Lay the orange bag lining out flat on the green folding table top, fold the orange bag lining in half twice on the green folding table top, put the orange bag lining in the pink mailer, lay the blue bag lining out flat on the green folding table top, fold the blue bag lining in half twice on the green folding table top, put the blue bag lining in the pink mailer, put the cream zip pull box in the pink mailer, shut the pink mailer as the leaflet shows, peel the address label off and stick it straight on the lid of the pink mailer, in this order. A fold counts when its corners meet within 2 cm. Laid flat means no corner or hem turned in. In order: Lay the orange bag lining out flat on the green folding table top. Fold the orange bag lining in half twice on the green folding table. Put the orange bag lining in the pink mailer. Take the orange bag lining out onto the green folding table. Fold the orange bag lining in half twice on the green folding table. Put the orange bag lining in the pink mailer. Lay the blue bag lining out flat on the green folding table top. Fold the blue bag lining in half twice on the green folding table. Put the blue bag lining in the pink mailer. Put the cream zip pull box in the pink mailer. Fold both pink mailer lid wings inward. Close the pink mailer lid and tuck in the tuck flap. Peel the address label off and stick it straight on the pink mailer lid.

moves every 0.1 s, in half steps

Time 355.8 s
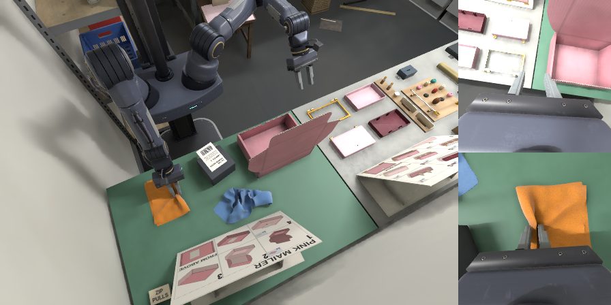C563 R442733319516590459407499463012e423605364 L574685418529582451414500449040e529648519

R496508501500500500494
R496506501500500500494
hold
R496508501
hold
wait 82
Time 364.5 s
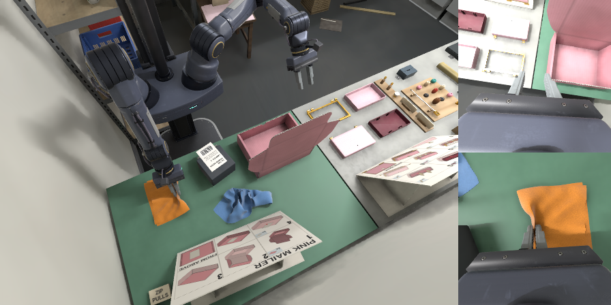C563 R442733319516589458407499463005e423605364 L574685418529582451414500449040e529648519

R490482499
R484454496502500500500
R483422493500498500495
R482404497500494500500
R486396502500488502500
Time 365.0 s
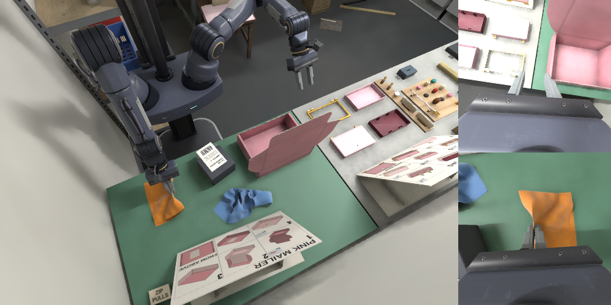C563 R439719318517590459408499461003e416595372 L574685418529582451414500449040e529648519

R487396506499484504500
R490394511497480506500
R494394513495478507500
R503396523495474509500
R510404530492470511500
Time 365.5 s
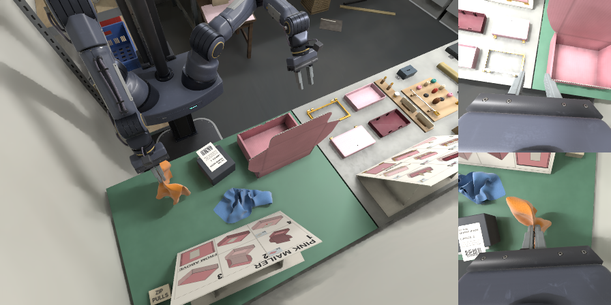C563 R438691322520590460417493445003e403581393 L574685418529582451414500449040e529648519

R514422530492470511500
R514440526493476509500
R508468515497486504500
R501490506
R498500500500498500500
